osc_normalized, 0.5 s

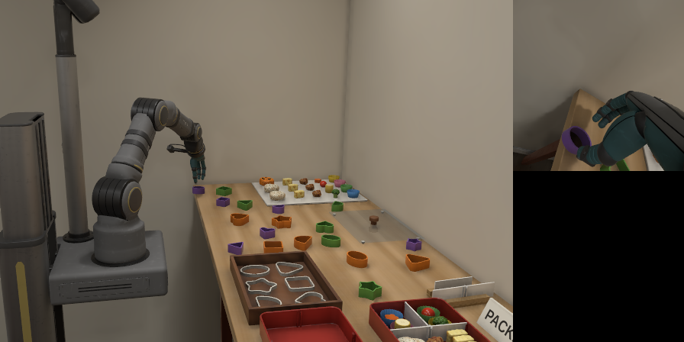R 319 521 56, 0 0 -100, 42 91 0, 39, tips 13 13 105, 18 65 105, 4 65 106. Base. Camera 128 -1362 547, 21 95 -24, 98 -21 1

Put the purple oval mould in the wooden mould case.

[-0.001, 0.004, -0.173, 0.000, 0.000, 0.000, 0.03, 0.000, 0.000, 0.000, 0.000, 0.000, 0.000, 0.000, 0.000, 0.000, 0.000, 0.000, 0.000]
